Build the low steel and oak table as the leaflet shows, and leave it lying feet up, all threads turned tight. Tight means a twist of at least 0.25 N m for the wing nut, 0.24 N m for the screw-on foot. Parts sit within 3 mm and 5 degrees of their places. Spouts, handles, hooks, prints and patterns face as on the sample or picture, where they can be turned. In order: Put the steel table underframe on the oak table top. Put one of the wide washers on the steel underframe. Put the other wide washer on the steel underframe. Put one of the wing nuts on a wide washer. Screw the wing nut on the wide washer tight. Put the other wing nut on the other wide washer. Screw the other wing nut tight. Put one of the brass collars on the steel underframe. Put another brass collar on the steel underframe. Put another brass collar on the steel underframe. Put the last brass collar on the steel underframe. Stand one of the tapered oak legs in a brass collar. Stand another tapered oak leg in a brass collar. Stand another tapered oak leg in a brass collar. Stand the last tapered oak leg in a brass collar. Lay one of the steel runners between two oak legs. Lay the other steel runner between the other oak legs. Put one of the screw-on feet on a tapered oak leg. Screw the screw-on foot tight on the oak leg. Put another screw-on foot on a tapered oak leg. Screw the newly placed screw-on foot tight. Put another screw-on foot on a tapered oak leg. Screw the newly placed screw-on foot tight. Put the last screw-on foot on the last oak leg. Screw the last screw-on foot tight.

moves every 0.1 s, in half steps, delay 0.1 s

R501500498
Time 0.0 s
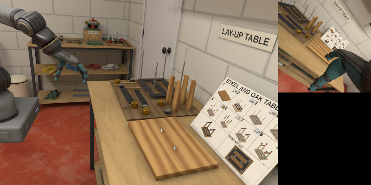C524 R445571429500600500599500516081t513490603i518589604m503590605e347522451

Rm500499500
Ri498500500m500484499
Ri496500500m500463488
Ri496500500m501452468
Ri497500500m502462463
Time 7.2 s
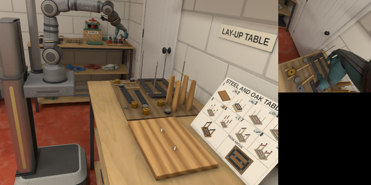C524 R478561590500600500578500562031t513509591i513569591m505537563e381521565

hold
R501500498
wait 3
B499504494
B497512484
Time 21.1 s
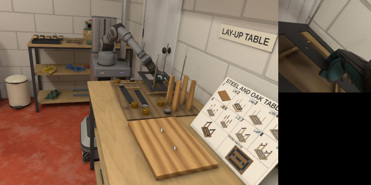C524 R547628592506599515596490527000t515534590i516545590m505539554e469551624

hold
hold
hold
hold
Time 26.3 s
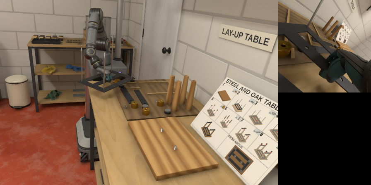C524 R460628574515599504584489448000t515535589i516545591m505539554e426530639

B492448555
B492443561
B491438566
B491434571
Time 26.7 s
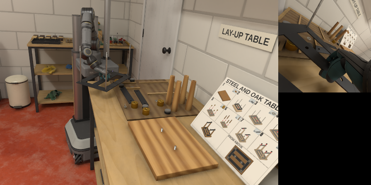C524 R456628575514599506592489463000t515535589i516545591m505539554e411530634

B491431574
B491428576
B490427578
B490427578
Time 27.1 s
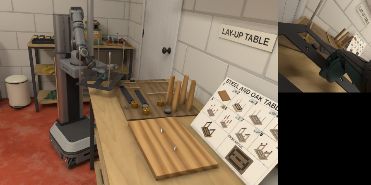C524 R451628576512599509598489484000t515535589i516545591m505539554e394530624

B490427577
B491428576
B491431574
B491435570
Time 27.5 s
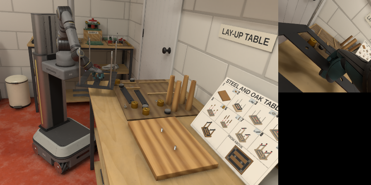C524 R445628576510599512599489506000t515535589i516545591m505539554e380530610

B491439566
B492443561
B493449554
B493455547
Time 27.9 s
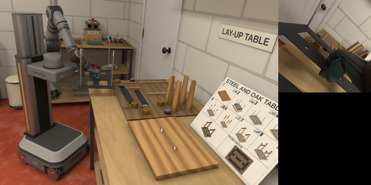C524 R441628575508599513597489524000t515535589i516545591m505539554e371530597

B494462540
B495470533
B496478524
B497486516
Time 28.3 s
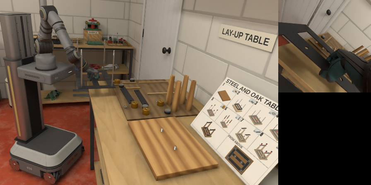C524 R439628574506599514594489533000t515535589i516545591m505539554e367530589

hold
B501496503
B504492504
B507485509
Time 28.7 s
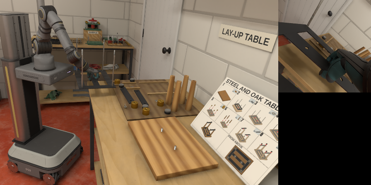C524 R439628574506599514593489535000t515535589i516545591m505539554e367530587

B510479513
B513473516
B515467520
B518461524
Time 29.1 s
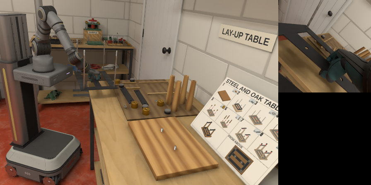C524 R443628567505599514591489539000t515535589i516545591m505539554e370530577

B521456527
B524452529
B526447532
B528443535
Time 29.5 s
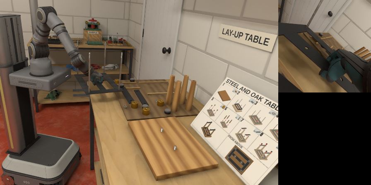C524 R450628555504599515588489547000t515535589i516545591m505539554e377530559

B530440537
B531438539
B532436540
B533434541
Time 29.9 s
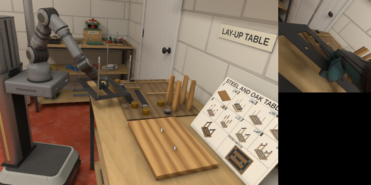C524 R461628541503599515582489556000t515535589i516545591m505539554e388530536

B534432541
B534432542
B534432542
B533433541
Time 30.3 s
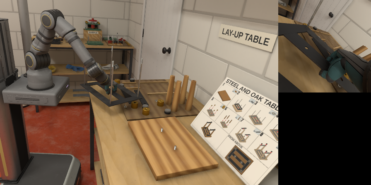C524 R476628526501599515574489566000t515535589i516545591m505539554e403530513

B532435540
R498488499 B532437539
B531440538
B529442535
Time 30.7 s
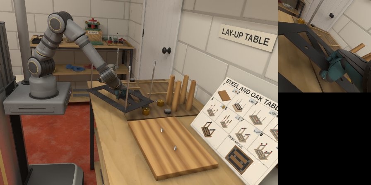C524 R491628514499599515566489574000t515535589i516545591m505539554e420530493

B526446533
B524450531
B522455528
B519460524
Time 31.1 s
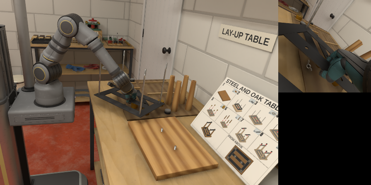C524 R503628506497599515559489580000t515535589i516545591m505539554e435530478

B516466521
B514471518
B511477514
B508483510
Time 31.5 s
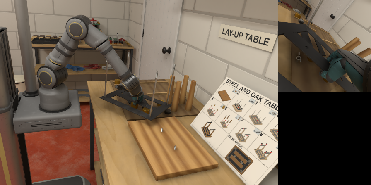C524 R511628501496599515555489583000t515535589i516545591m505539554e445530470

B504490506
hold
hold
hold
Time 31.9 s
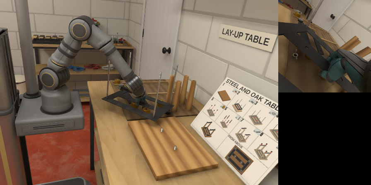C524 R513628501496599515554489583000t515535589i516545591m505539554e447530469

hold
hold
R503478490500504500500
R509468476500510500500
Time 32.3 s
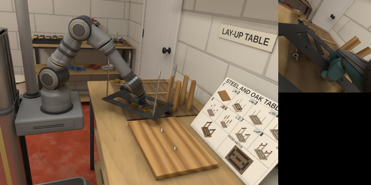C524 R513628501497599515554489583000t515535589i516545591m505539554e446530469

R522464456500516500500
R533468436500520500500
R540476421500524500500
R545480415500524500500
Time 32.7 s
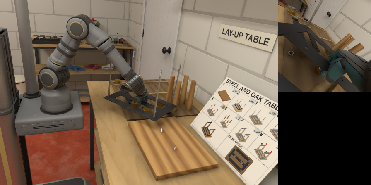C524 R517625493498599515562489578000t515535589i516545591m505539554e445530467

R544484414500524500500
R545486412500524500500
R544490414500522500500
R545490412500522500500
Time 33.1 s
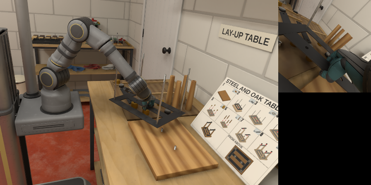C524 R524624479500599515572489569000t515535589i516545591m505539554e448532464

R545490415500522500500
R547490414500524500500
R547492414500524500500
R544494414498524499500
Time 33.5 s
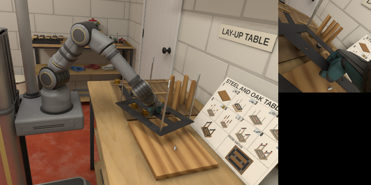C524 R532625466502599515580489560000t515535589i516545591m505539554e452535460

R544494414498524499500
R544496414498524499500
R544498414500524500500
R542500413500524500500
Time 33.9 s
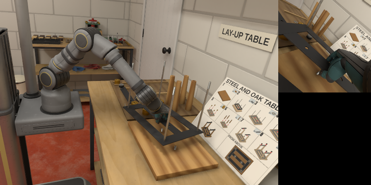C524 R539626453504599514587489549000t515535589i516545591m505539554e456540457

R540506416500526500500
R534510422498528499500
R521516441498524499500
R509518461500520497500
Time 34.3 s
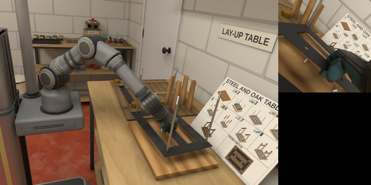C524 R546629440506599513593490536000t515535589i516545591m505539554e460546453

R500512479500514500500
hold
hold
hold
